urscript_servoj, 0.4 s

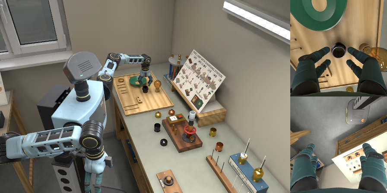R joints 37 134 -9 116 -42 102 103, 270 -388 424, 0 0 -100, 0 100 0, 112, tips 19 -66 131, 19 66 131, -19 66 131, -19 -66 131. L joints 81 104 -104 58 -76 73 -33, 207 745 87, 0 0 -100, 97 26 0, 41, tips 19 29 131, 19 -29 131, -19 -29 131, -19 29 131. Torso joints 765. Base. Camera 531 -869 1175, -16 79 -59, 98 20 0
servoj([0.6415, 2.3385, -0.1518, 2.0216, -0.7406, 1.7847, 1.7961]) # right
rq_move(0) # right
set_thumb([0.019, -0.066, 0.131]) # right
set_index([0.019, 0.066, 0.131]) # right
set_middle([-0.019, 0.066, 0.131]) # right
set_ring([-0.019, -0.066, 0.131]) # right
servoj([1.4212, 1.8097, -1.8067, 1.0138, -1.3322, 1.2669, -0.5753]) # left
rq_move(161) # left
set_thumb([0.019, 0.029, 0.131]) # left
set_index([0.019, -0.029, 0.131]) # left
set_middle([-0.019, -0.029, 0.131]) # left
set_ring([-0.019, 0.029, 0.131]) # left
set_torso([0.765])
set_base([0.000, 0.000, 0.0000])

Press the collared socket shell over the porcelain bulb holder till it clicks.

servoj([0.6384, 2.3398, -0.1470, 2.0166, -0.7383, 1.7880, 1.7952]) # right
servoj([1.4220, 1.8041, -1.8324, 1.0201, -1.3204, 1.2443, -0.5682]) # left
set_torso([0.763])
set_base([0.000, 0.000, 0.0001])
